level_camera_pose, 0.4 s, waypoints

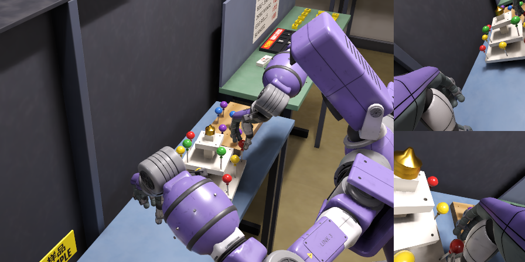R 148 853 1226, 0 100 0, -48 0 88, 30, tips 15 24 124, 24 69 125, 6 70 126, -10 40 66. L -84 764 824, 0 100 0, 40 0 -91, 42, tips 15 -18 124, 24 -75 126, 6 -75 126, -10 -41 66. Camera 980, 1 55 83, 100 -2 0
R537713556500600500452500588030t500500500i500500500m500500500r500500500 L479691456500600500540500409042t500500500i500500500m500500500r500500500

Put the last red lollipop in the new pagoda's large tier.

R537711556500600500452500588031r500500499
